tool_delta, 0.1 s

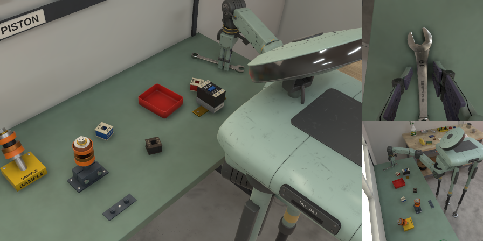R 227 959 1376, 0 100 -1, -44 -1 -90, 42. Base. Camera 978, 3 69 73, 100 -4 0

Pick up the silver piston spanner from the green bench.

R500500500500500500468 B500500500
